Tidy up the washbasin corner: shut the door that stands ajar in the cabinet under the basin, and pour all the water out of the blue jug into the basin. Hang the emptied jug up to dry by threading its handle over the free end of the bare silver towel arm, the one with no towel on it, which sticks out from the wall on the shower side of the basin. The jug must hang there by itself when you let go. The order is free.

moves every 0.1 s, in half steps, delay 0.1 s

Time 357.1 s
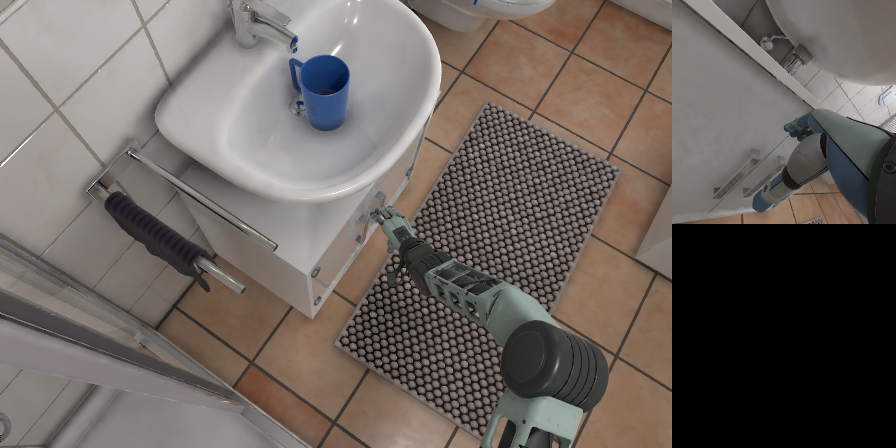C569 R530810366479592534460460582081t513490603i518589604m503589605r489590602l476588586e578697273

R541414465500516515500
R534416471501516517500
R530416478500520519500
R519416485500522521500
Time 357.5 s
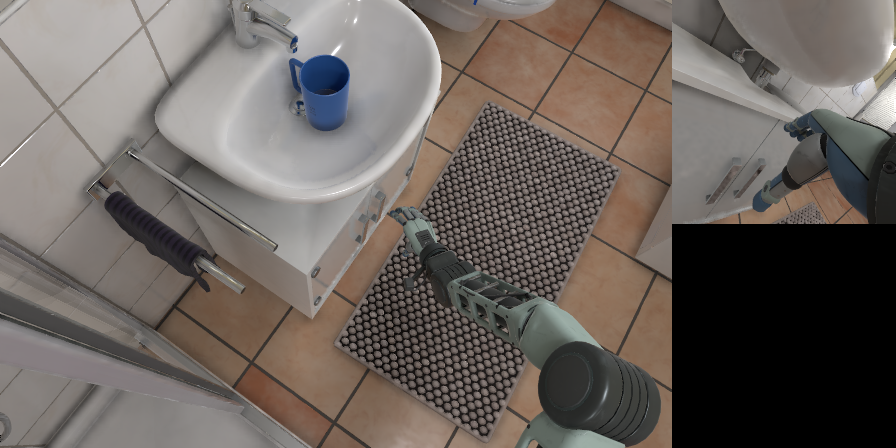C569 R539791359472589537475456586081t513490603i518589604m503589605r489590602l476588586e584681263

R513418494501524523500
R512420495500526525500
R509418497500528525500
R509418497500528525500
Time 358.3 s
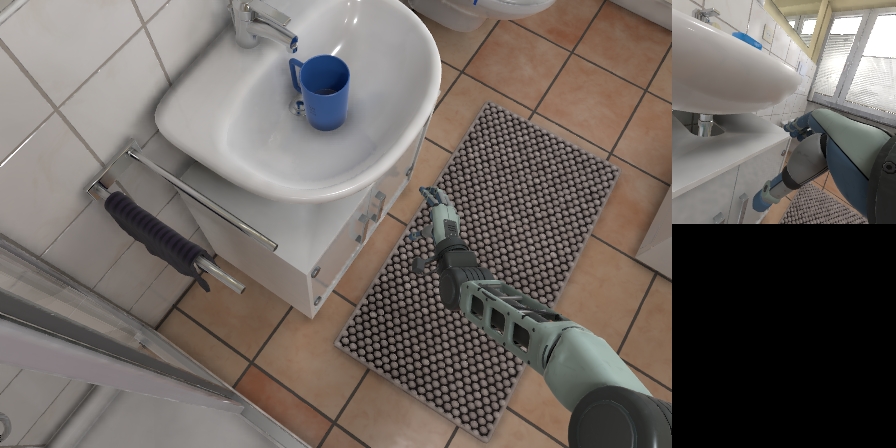C569 R543757358459576550526457586081t513490603i518589604m503589605r489590602l476588586e583659247

R503420499500526525500
R499420502500526525500
R489424507501526523500
R479424514501526523500
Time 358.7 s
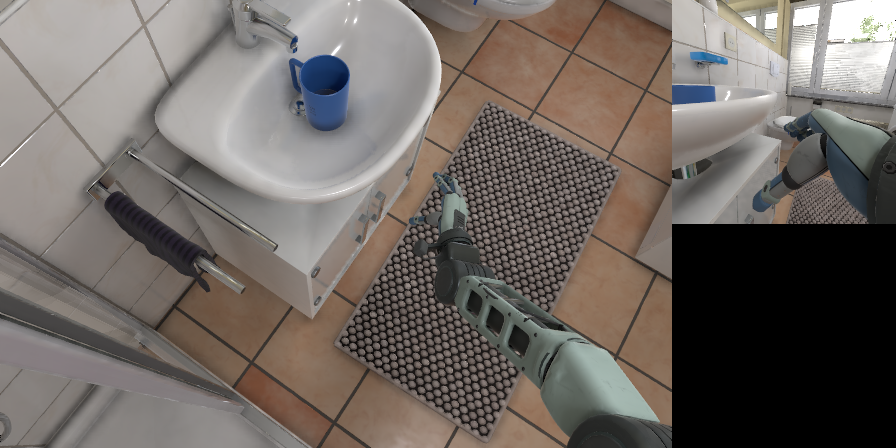C569 R543740359456568559551464579081t513490603i518589604m503589605r489590602l476588586e576648240

R465424523500526525500
R455426528501526523500
R443426532501526523500e427476500
R438432537501526523500e429484505
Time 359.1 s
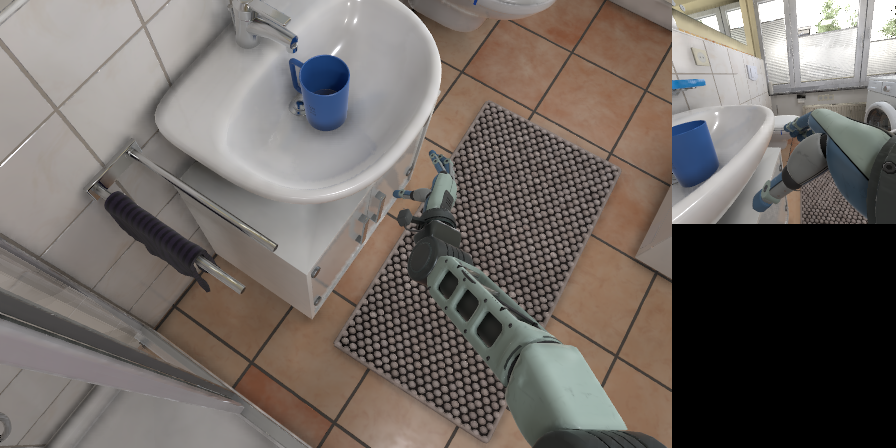C569 R536726364456560567568474568081t513490603i518589604m503589605r489590602l476588586e562640237

R433438544501526523500e426492514
R433448546500524521500e432502522
R437466553500524521500
R441488559500522519500
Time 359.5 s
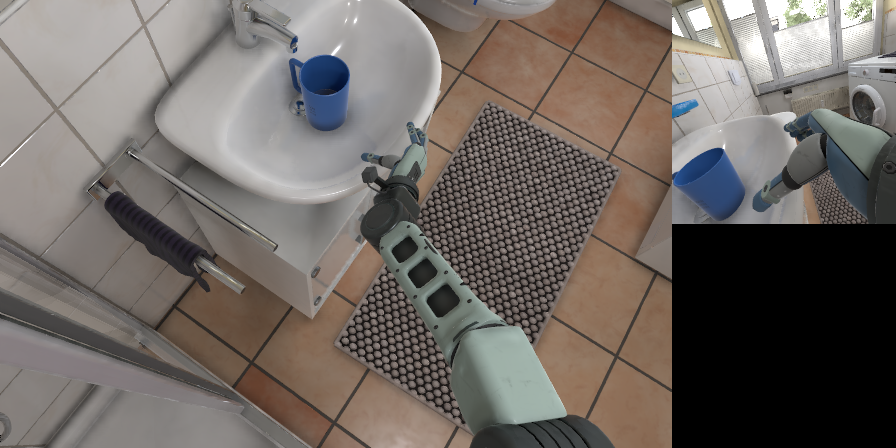C569 R521712375460552575584489552081t513490603i518589604m503590605r489590602l476588586e547638240

R439506567501520517500
R446512563501518515500
R466510540501510511500
R490500512
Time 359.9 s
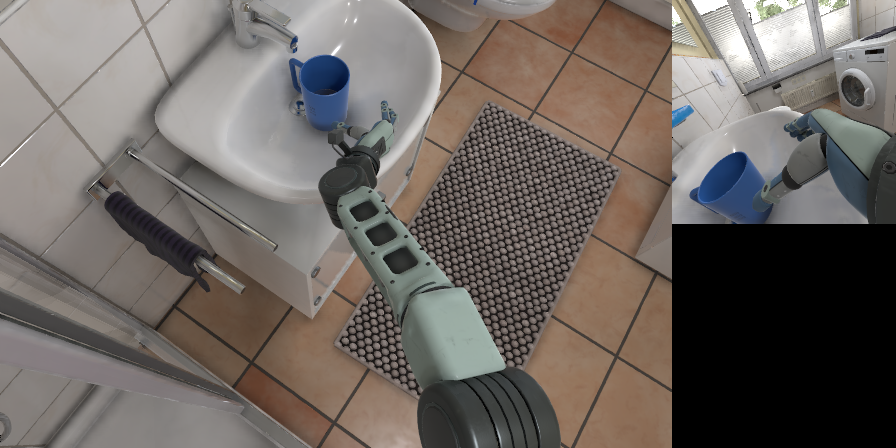C569 R509713389465548581592500540081t513490603i518589604m503590605r489590602l476588586e537647251

hold
hold
hold
Rt500497499i500504498m500502499
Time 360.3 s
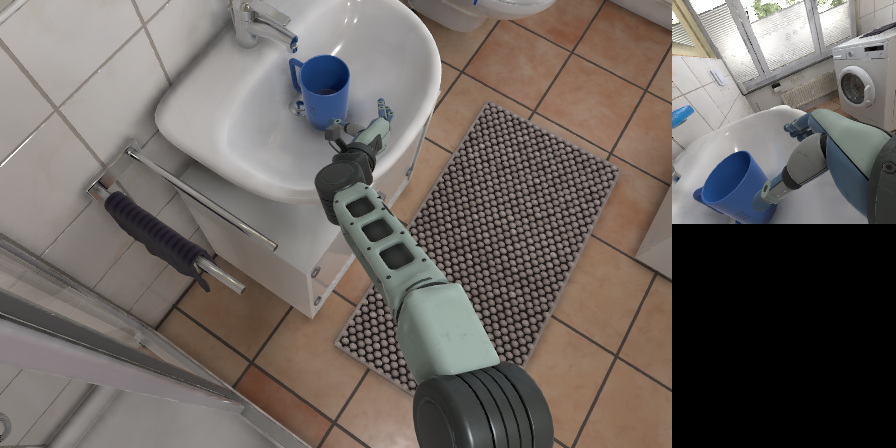C569 R508713389465547581592500540081t513490603i518589604m503590605r489590602l476588586e536648253

Rt500490495i500511494m500507496r500504498l500502499
Rt500484491i500520488m500512493r500509495l499506496
Rt499483488i500517488m500517489r500516490l498513490
Rt499488490i500513490m500512491r500516488l498514487
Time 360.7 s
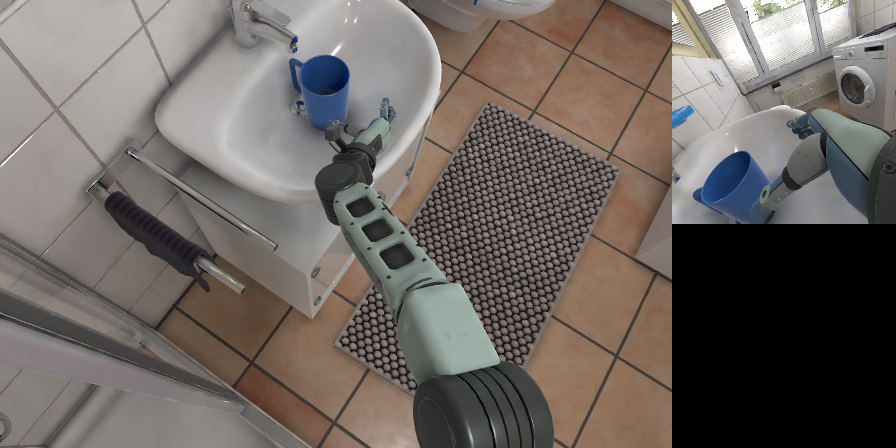C569 R508713389465547581592500540081t513478597i518601599m503598600r489596599l476592583e536648253

Rt499494494i500507493m500509493l499510490
Ri500503496m500505496r500506494
Rt500499499r500503498l500503496
R497498501500502500500t501500499m500501499l499503496
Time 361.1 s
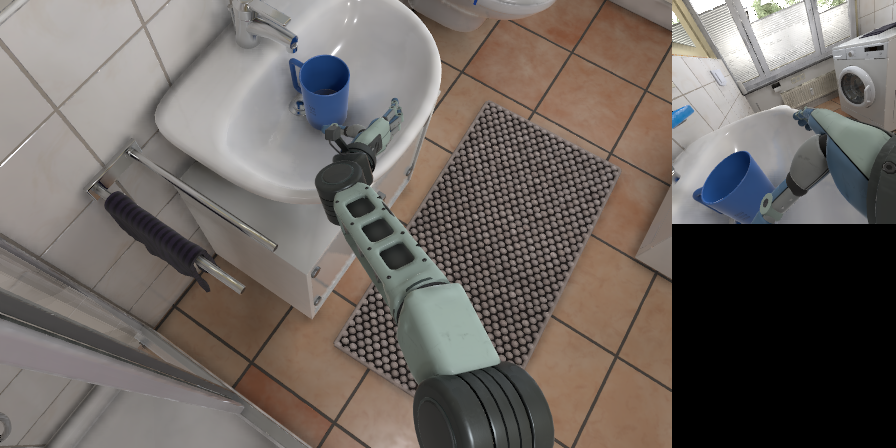C569 R508713389465547581592500540081t512469590i518610590m503610592r489609589l475603573e536648253

R476510522e489528528
R454526546500502500500l499502497e476554549
R453542563e470572562
R464546566e472578562
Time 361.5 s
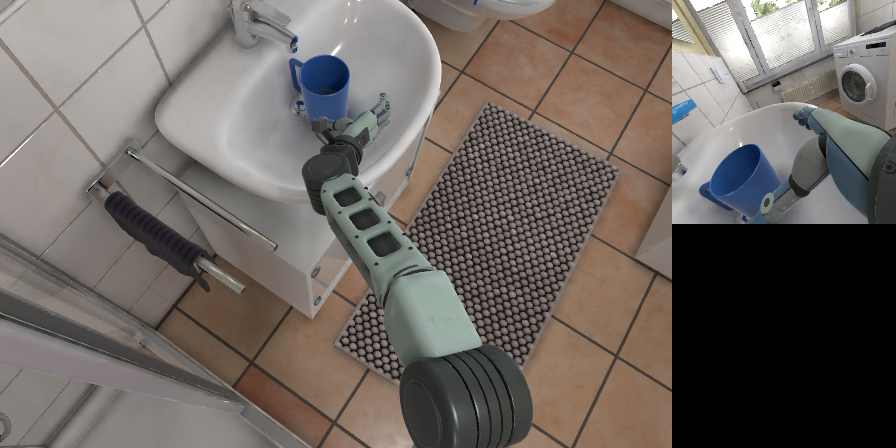C569 R502718396466547581592500539081t513469589i518610590m503611591r489611588l474604571e534654258

R474546563
R479536554
R481530546
R483524539502502501500
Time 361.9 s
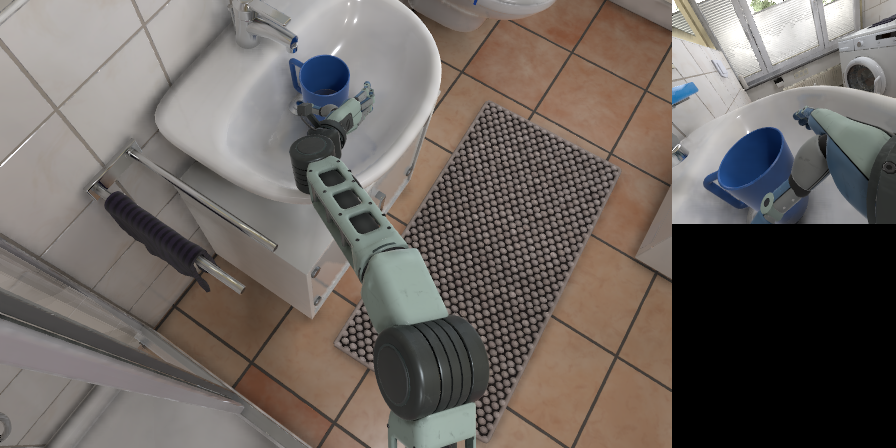C569 R496727410466548581592500539081t513469589i518610590m503611591r489611588l474604572e528670270

R485522535
R488518532
R491510520
hold
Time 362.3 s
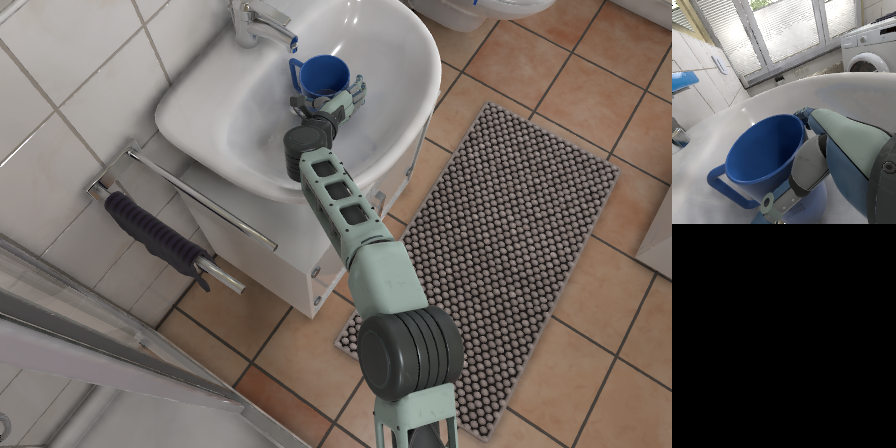C569 R493732417466547582593500538081t513469589i518610590m503611591r489611588l474604572e523681276

hold
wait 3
Rt500504505i500495504m500495504r500494504l502495505
hold
Rt500504504m500495504r500495504l501495505
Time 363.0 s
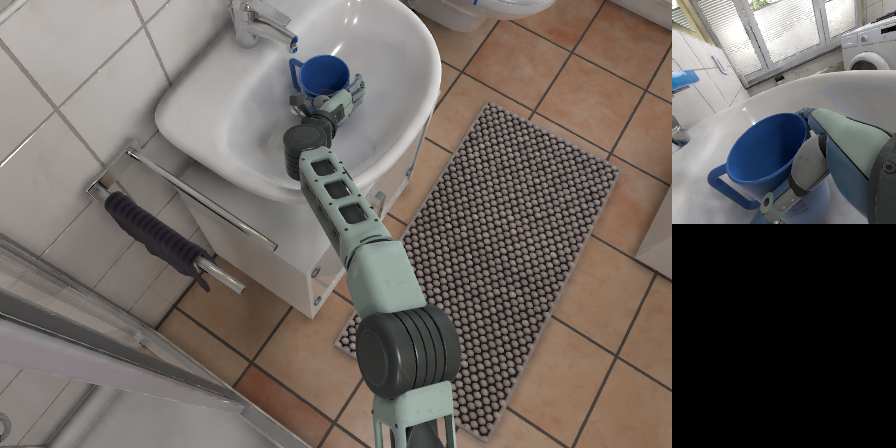C569 R493733418466547582593500538081t513470590i518609590m503610592r489610589l475602573e523683277

Ri500496503m500495504r500496503l500495504
Rt500502501i500497503m500495504r500496503l500495504
Rt500502502i500497503m500495504r500496503l500491507
Rt500503502i500496503m500495503r500496503l500492505
